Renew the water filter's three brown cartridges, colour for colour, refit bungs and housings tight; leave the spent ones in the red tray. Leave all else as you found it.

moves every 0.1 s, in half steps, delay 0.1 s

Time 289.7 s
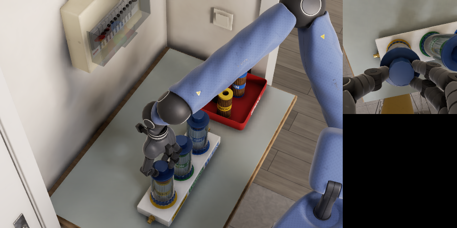C550 R483840482503600502570496571032t500473676i515528678m485526678e576716523

hold
hold
R496500498502542500500
R496500500500584500500
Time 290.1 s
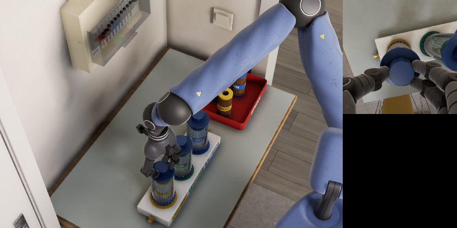C550 R483840482503600502570496571032t500473676i515529678m485526678e576716523

R498500500500604500500e489534536
R498500500500606500500
R500500500500604500500e493534536
R502500500500602500500
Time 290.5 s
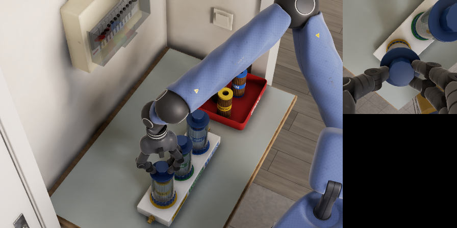C550 R482841482504600500599496513032t500473676i515529678m485526678e574722530

R502500500500602500500
R504500500500600500500e499534534
R504500500500600500500
R504500500500600500500
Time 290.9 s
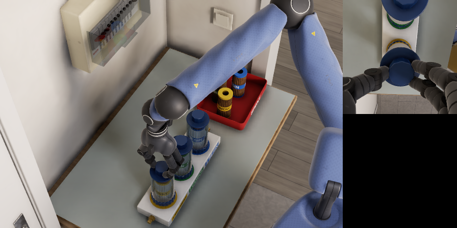C550 R482841483503600498582496443032t500472676i515528678m485526678e574729537

R506500500500600500500e499532532
R506500498500600500500
R506500498500600500500e501530526
R506500498498600500500t500525490i500478493m500482494
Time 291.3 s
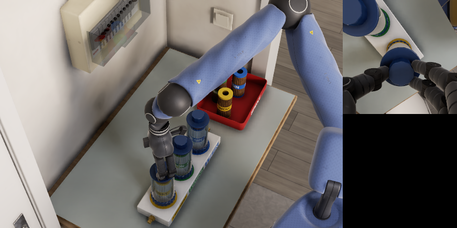C550 R482841483500600497524497403032t500472676i515528678m485526678e574735543

R506500498498600500500e500528524
R506500496498600500500
R506500496500600500500
R506500496500598500500e496518510
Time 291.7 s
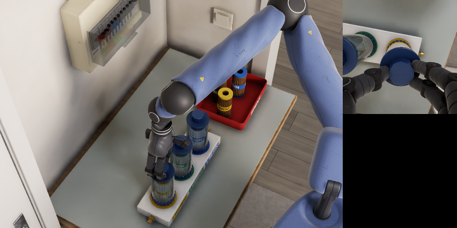C550 R483841484498600496454496411032t500473676i515528678m485526678e574740548

R504500494500594500500e508486492
R504500494500594500500e508480490
R504500494498596500500
R504500496498592500500e492514508
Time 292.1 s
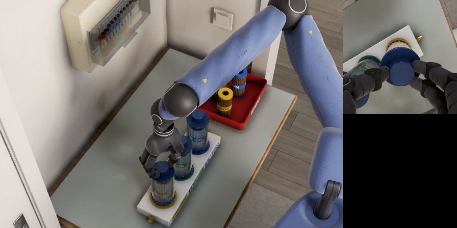C550 R484841484496600499408496461032t500473676i515529678m485526678e575739547

R502500496500560500500
hold
hold
hold
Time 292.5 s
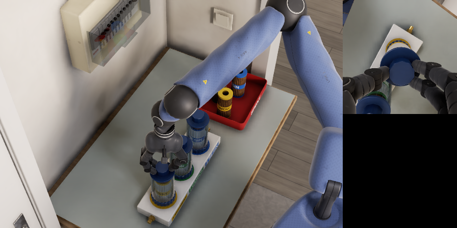C550 R484841483496600500400496505032t500473676i515529678m485526678e573741548

Rt500512496i500488497m500490497e506494496
R502498496500498498500t500501500i500499500m500499500e510482490
R500498496500496496500t500499500i500501500m500501500e504474480
R500496496500488492500t500497500i500502500m500502500e498472476
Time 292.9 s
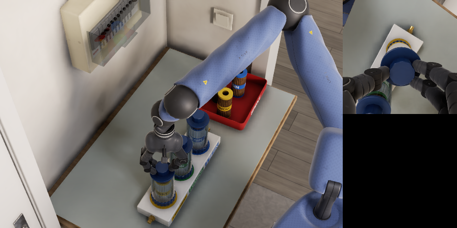C550 R484841483497600500400497504034t500472676i515530678m485528678e574739546

R498496498502456494500t500496500i500503500m500503500
R498498498502422498500t500495500i500504500m500506500e504478482
R500498498502404498500t500495500
R498496498500400498500i500501500e508478482
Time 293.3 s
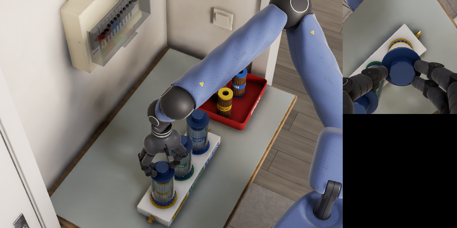C550 R484841484500600500406500466043t500467676i515534679m485532678e574733541

R496498498500398500500m500501500
R496500496500398500500e508478484
R498498496502398500500
R498498496502400500500e508476478
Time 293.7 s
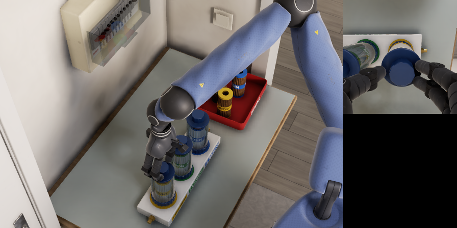C550 R483841484500600500453500412047t500465676i515535679m485534678e576728537

R498498496500402500500
R498498496500406500500e502492492
R496498496500408500500
R498498496502406500500
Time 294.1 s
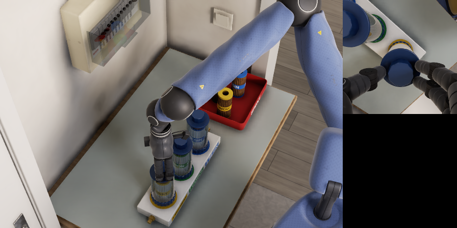C550 R483841483500600500522500402047t500465676i515535679m485534678e577724534

R498498494502402500500
R500498494500400500500e508478476
R500498494500400500500
R500498496502400500500
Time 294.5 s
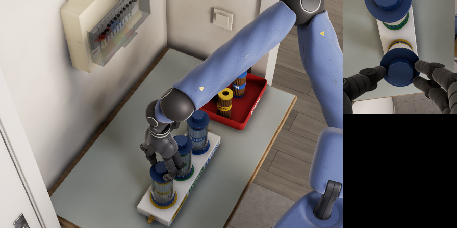C550 R483841483500600500580500440047t500465676i515535679m485534678e578720530

R500498496502400500500
R500498496500398500500e507476472
R500498494500398500500
R502498494502400500500
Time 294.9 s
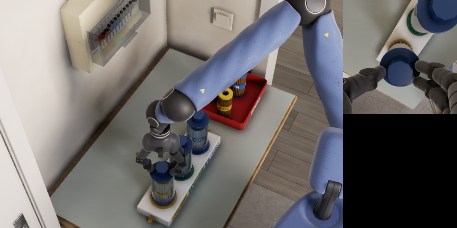C550 R483841483500600500600500509047t500465676i515535679m485534678e580715524

R502498496502400500500e507478470
R502498498500398498500
R502498498500398498500
R502498498500400500500e507476468
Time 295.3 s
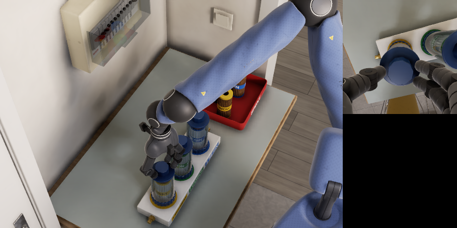C550 R483841482500600500568500574047t500465676i515535679m485534678e581710517

R502498498500400500500
R502498496500398500500
R502500498500398500500
R500498500502400500500e505480462
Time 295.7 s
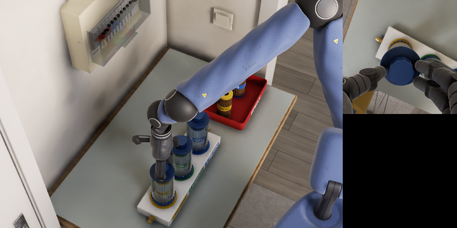C550 R484841482500600500501500600047t500465676i515535679m485534678e583705510

R500498500502412500500
R500496496500448500500
R500498498500482500500
hold
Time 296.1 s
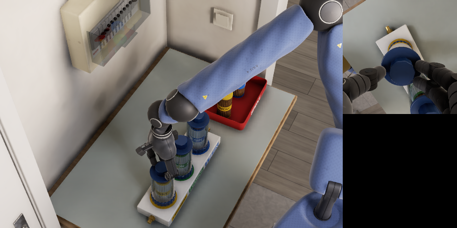C550 R484841482500600500452500588047t500465676i515535679m485534678e584701503

hold
R498498496t500505501i500494500m500494500
R496498496t500510501
Rt500504501i500494500
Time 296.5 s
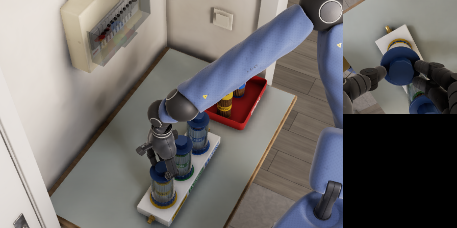C550 R484841483500600500452500588042t500467677i515532679m485532678e584701503

Rt500506500i500494500m500494500
Rt500506498i500496499m500496499
Rt500516494i500489496m500490496
Rt500525490i500482493m500484494
R498498498500506500500t500524491i500483494
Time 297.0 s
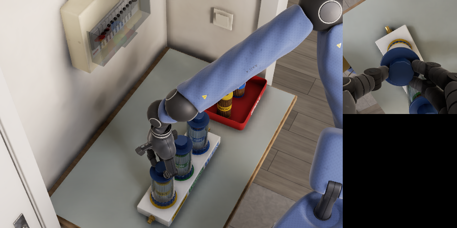C550 R484841483500600500452500588033t500472677i515528678m485526677e584701503

R498498496500542500500t500524491i500482494e496508514
R498498496500582500500t500525490m500484495
R496498496500604500500
R496498496500606502500e491526542
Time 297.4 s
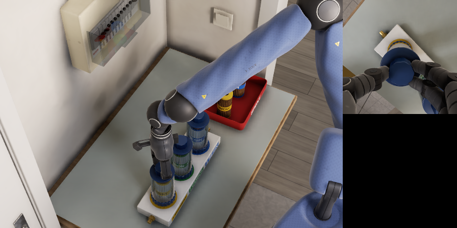C550 R484841482500600500489500599032t500472676i515528678m485526677e583703506

R496498498500604502500
R496498498500604500500e491524538
R496498498500604500500
R496498498500602500500
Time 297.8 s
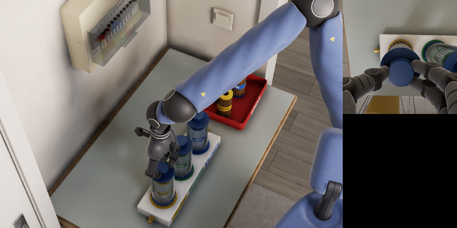C550 R483841482500600500560500580032t500472676i515528678m485526677e581708515

R496498500500600502500e493526534
R496498500500602502500
R498498500500602502500
R498498502500602500500e493526532
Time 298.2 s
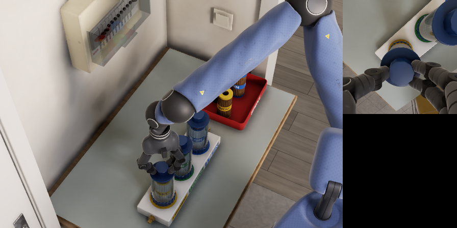C550 R483841482500600500598500519032t500473676i515528678m485526677e580713521

R498498502500602500500
R498498500500602502500
R500498502500600502500e495528532
R500498502500600502500
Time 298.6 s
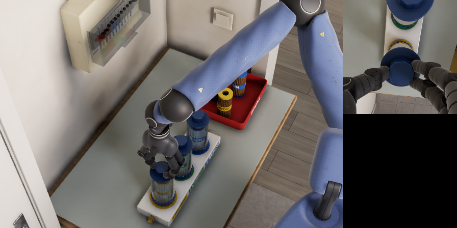C550 R482841483500600500585500448032t500473676i515528678m485526677e578719528

R500498500500602500500e492524524
R502498500500602500500
R502498500500600500500
R502498500502600500500e492526524
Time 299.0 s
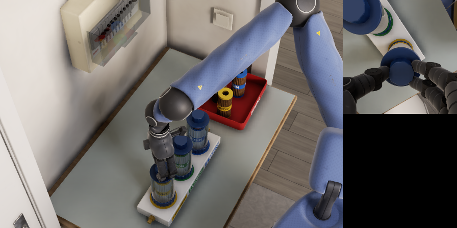C550 R482841483500600499529499404032t500473676i515528678m485526677e576724534

R502498498502602500500
R502498498502602500500t500523491i500481494e492522518
R502498498500602500500
R502498498500602500500e492522518
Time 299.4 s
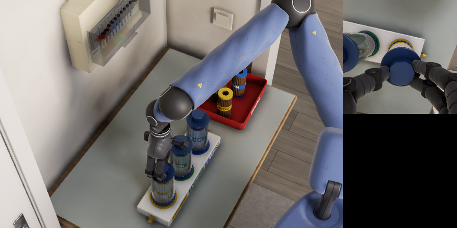C550 R483841484500600500457500410032t500473676i515528678m485527677e575730538

R502498496502600500500
R502498496502600500500
R502498496500602500500e492524516
R502498496500602500500
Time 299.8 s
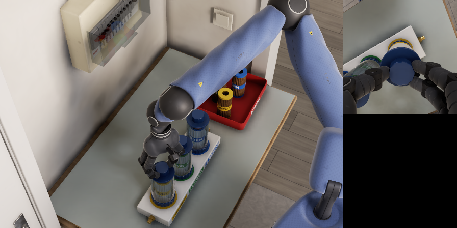C550 R483842484500600500408500462032t500473676i515528678m485526677e573735542

R500496496500576500500
R500496496500536500500
hold
hold
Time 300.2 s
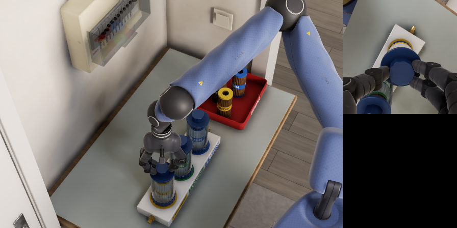C550 R484842483500600500400500505032t500473676i515528678m485527677e572739545

Rt500516494i500486496m500488497e504486490
R498496498500496500500t500505499i500496499m500497499e508478484
Rt500499500i500501500m500501500e508476484
R500496498500488500500t500498500i500502500m500502500e508478484
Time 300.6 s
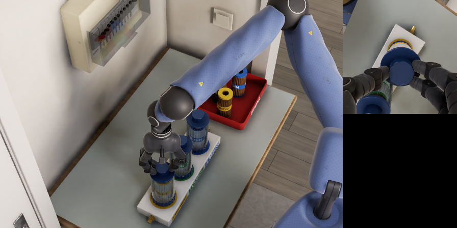C550 R484841483500600500400500503033t500472677i515529678m485527678e573736543

R500498498500456500500t500497500i500503500m500504500
R498496498502422500500t500496500i500504500m500505500e510474480
R498498498502404500500t500494500i500505500m500505500
R496498498500400500500t500496500i500503500e508476480
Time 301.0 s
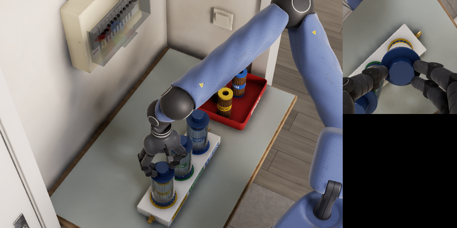C550 R483841484500600500406500466042t500468677i515533678m485531678e575731540

R498498498500400498500i500501500
R498498496502400500500
R498498496502402500500e506480482
R498498496500406500500e502492492
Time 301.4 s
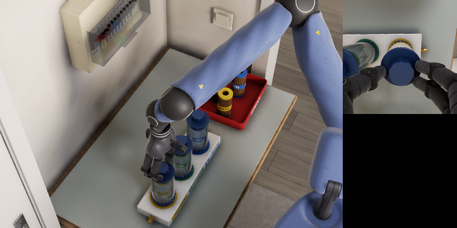C550 R483841484500600500453500412047t500465677i515535678m485534678e576726535

R496498496500408500500
R498500498500406500500
R498498496502402500500
R498498494502400500500e505474474
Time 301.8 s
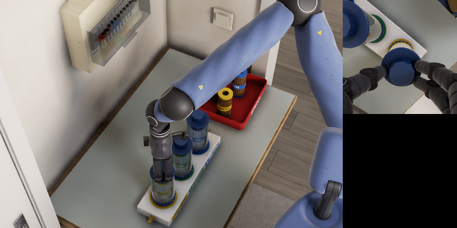C550 R483841484500600500519500402047t500465677i515535678m485534678e577723533

R498498494502398500500
R500496494500398500500
R500498494500400498500e507478474
R500498496502400500500
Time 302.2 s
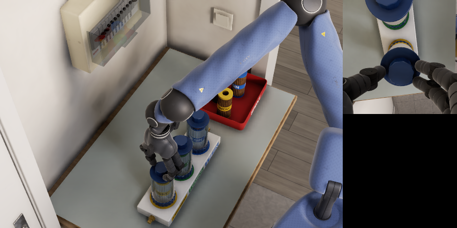C550 R482841483500600500580500440047t500465677i515535678m485534678e578718527

R500498494502400500500e507474468
R500498496500398500500
R500498496500398500500e507476470
R500498496500398500500
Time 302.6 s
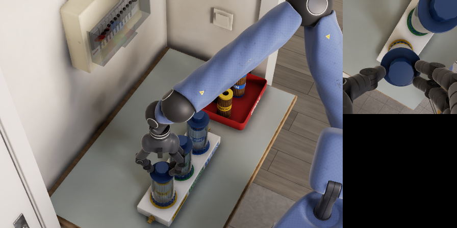C550 R483841483500600500600500509047t500465677i515535678m485534678e580712520

R502498496500398500500
R502498496500396500500e507478466
R502498498502394500500
R502498496502394500500
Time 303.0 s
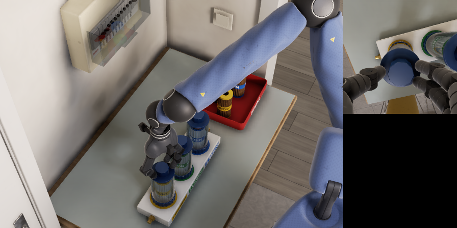C550 R483841483500600500566500575047t500465677i515535678m485534678e582707513

R502498496500394500500e505478464
R502498498500394498500
R502498500502394500500
R500500500500394500500
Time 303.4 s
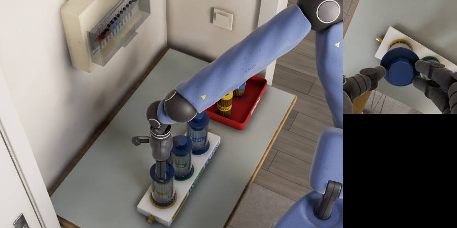C550 R483841482500600500495500600047t500465677i515535678m485534678e583702504

R500498498500422500500
R500498498500462500500
hold
hold
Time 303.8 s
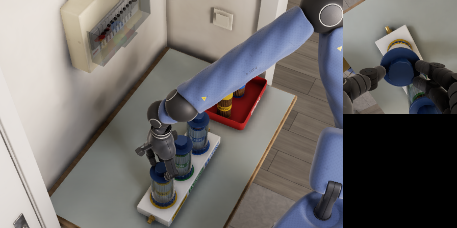C550 R484841483500600500452500587047t500465677i515535678m485534678e583699499

Rt500502500i500499500
Rt500506500i500490500m500492501
Rm500490501
Rt500506500i500495500m500495500
Rt500502500
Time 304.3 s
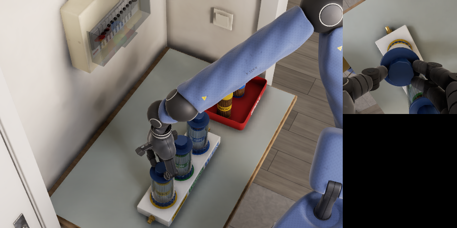C550 R484841483500600500452500588037t500469677i515529679m485529679e584699499

Rt500512496i500490497m500492497
Rt500520493i500483495m500485495
R498498496500528500500e496504504
R498498496500568500500m500486496
R498498494500596500500
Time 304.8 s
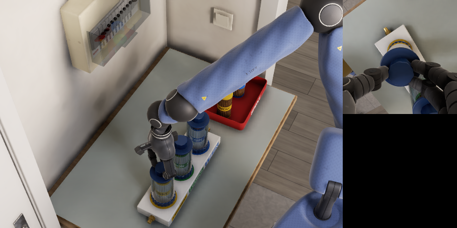C550 R484841483500600500464500593033t500471676i515527678m485526678e583699499

R498498494500606500500t500520493i500483495m500485496
R496498494500606500500t500523491i500480493m500483494e491524540
R496498496500606500500t500524491m500482494
R496498496500606500500t500523491m500483494e493524540
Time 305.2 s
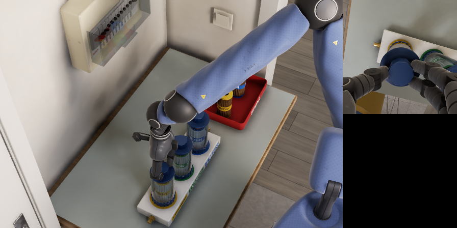C550 R483842482500600500538500593032t500472676i515527678m485526678e582704508

R496498496500606502500
R496498496500606502500i500481494m500483495
R496498498498604500500e491526538
R496498498498602500500
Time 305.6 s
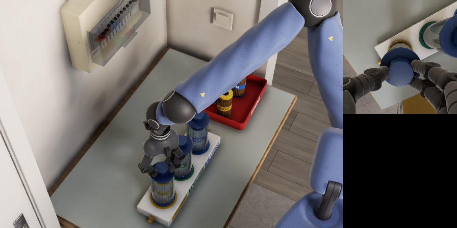C550 R483842482500600500592500540032t500472676i515527678m485525678e581709516

R498496498500602502500
R498498498500602502500e493528534
R498498500500602500500
R498496500500600500500
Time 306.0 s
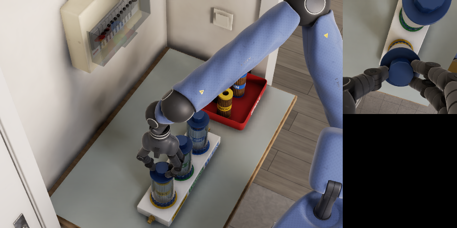C550 R483842483500600500595500468032t500472676i515527678m485525678e579714523

R500498500500600502500e493528532
R500498500500602502500
R500496500500602502500e493526526
R500498500500602500500t500522492m500484495
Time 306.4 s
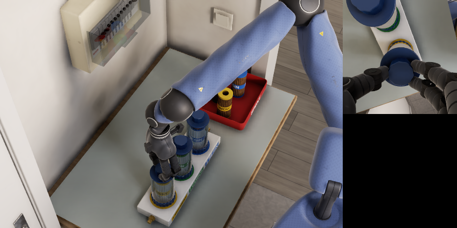C550 R482842483500600500549500413032t500472676i515527678m485525678e578720530

R502498500502602500500e492524522
R502496498502602500500
R502498498500600500500e492524522
R502498498500600500500i500482494
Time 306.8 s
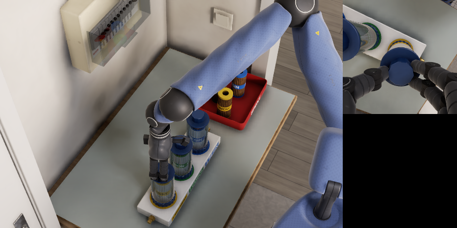C550 R483842483500600500477500403032t500472676i515527678m485525678e576726535

R504496498502602500500t500521492
R504498496502602500500e492524518
R504498496500600500500
R504496496500600500500e492522516
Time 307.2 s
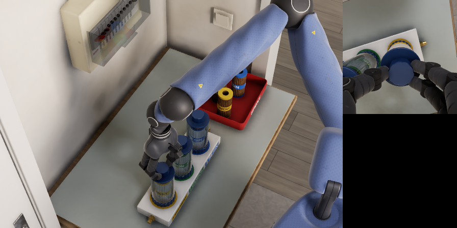C550 R483842484500600500418500443032t500472676i515527678m485526678e575731539

R502498496500602500500
R502498494500584500500
R502496496500544500500
hold
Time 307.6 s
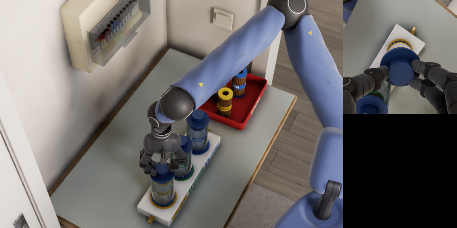C550 R483842483499600500400499503032t500472676i515527678m485526678e573736543

hold
Rt500517494i500485495m500487496e504486488
R500496496500496498500t500507498i500494499m500495499e506476482
Rt500499500i500501500m500501500e508474480
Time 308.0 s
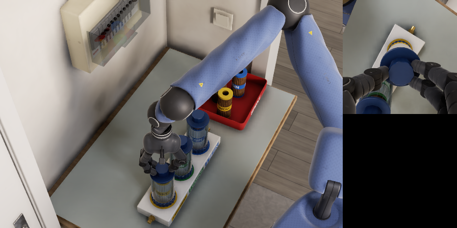C550 R484842483500600500400500505032t500472676i515528678m485526678e573735543

R500496496500488500500t500498500i500502500m500502500e508478484
R500496496500456500500t500497500i500503500m500503500
R498496498502422500500t500496500i500503500m500504500e508478482
R498498498502404500500t500495500i500504500m500506500
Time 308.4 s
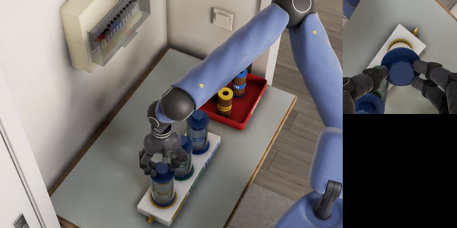C550 R484842483500600500401500483038t500469677i515531679m485529678e575730539

R498498496500398498500e508474478
R498498496500402498500m500503500
R496498498502408500500e502492494
R496500498500408500500
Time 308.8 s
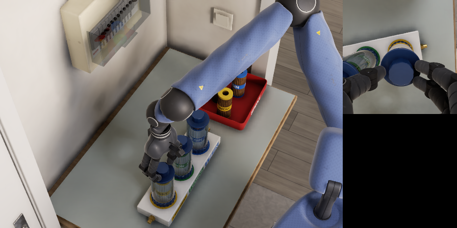C550 R483842483500600500436500423047t500465677i515534679m485534678e576725534

R498500498500404500500i500500499
R498498496502402500500e508476478
R498496494502400500500
R498496494502398500500e507474472
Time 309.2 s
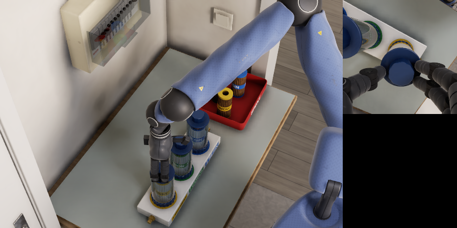C550 R483842483500600500501500400047t500465677i515534678m485534678e577722532

R498498496500398500500
R498498496500400498500e507476474
R498498496500400500500
R498498494502398500500e505474470
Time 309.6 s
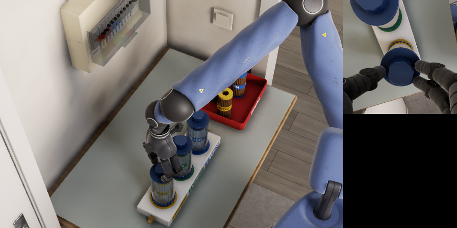C550 R482842483500600500567500426047t500465677i515534678m485534678e579717526

R500498494502398500500
R502498494500400500500e507476468
R502500496500400500500
R502498496500396500500
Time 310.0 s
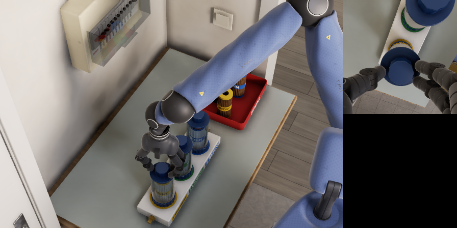C550 R483842482500600500600500491047t500465677i515534678m485534678e580711519

R500498496500394500500e505476466
R500498496502394500500
R502498496502394500500
R504498496500394500500e507480464
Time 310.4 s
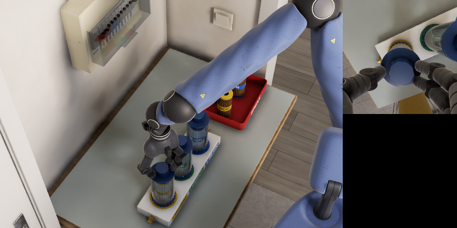C550 R483842482500600500578500562047t500465677i515534678m485534678e581706511

R502498498500394498500
R502498498500394500500
R500498498500394500500
R500498500502394500500e503480456
